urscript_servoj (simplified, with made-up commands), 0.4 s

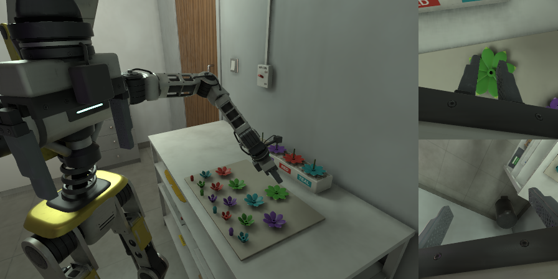R joints 145 48 -114 110 -51 97 -124, 349 -203 451, 0 0 -100, 0 100 0, 110. L joints 82 60 -116 91 -137 47 86, 525 399 76, 49 24 -84, 44 -90 0, 25. Torso joints 469. Base. Camera 583 -373 583, -37 83 -41, 92 38 -5
right: servoj([2.5282, 0.8412, -1.9823, 1.9168, -0.8906, 1.6943, -2.1555])
right: rq_move(0)
left: servoj([1.4257, 1.0389, -2.0261, 1.5948, -2.3845, 0.8194, 1.5075])
left: rq_move(197)
set_torso([0.469])
set_base([0.000, 0.000, 0.0000])

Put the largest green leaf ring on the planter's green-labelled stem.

right: servoj([2.5274, 0.8417, -1.9827, 1.9178, -0.8913, 1.6932, -2.1553])
left: servoj([1.3796, 0.9897, -2.0195, 1.5695, -2.4263, 0.8099, 1.5531])
set_base([0.000, 0.000, -0.0003])
